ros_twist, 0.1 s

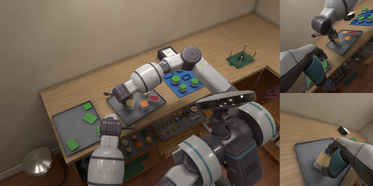R 679 213 77, 0 0 -100, 64 -77 0, 48, tips 21 24 153, 33 92 154, 9 92 154. L 461 416 195, 0 1 -100, -96 29 0, 95, tips 21 0 154, 34 -115 154, 9 -116 155. Base. Camera -148 640 1248, 55 -35 -76, -55 -84 -1

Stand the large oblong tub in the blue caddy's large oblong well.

right_twist: {linear: {x: -0.015, y: -0.131, z: 0.168}, angular: {x: 0.00, y: 0.00, z: 0.23}}
right_gripper: {position: 0.033}
right_thumb: {thumb_x: 0.000, thumb_y: 0.000, thumb_z: 0.000}
right_index: {index_x: 0.000, index_y: 0.000, index_z: 0.000}
right_middle: {middle_x: 0.000, middle_y: 0.000, middle_z: 0.000}
left_twist: {linear: {x: 0.000, y: 0.000, z: 0.000}, angular: {x: 0.00, y: 0.00, z: 0.00}}
left_gripper: {position: 0.094}
left_thumb: {thumb_x: 0.000, thumb_y: 0.000, thumb_z: 0.000}
left_index: {index_x: 0.000, index_y: 0.000, index_z: 0.000}
left_middle: {middle_x: 0.000, middle_y: 0.000, middle_z: 0.000}
cmd_vel: {linear: {x: 0.000, y: 0.000}, angular: {z: 0.00}}
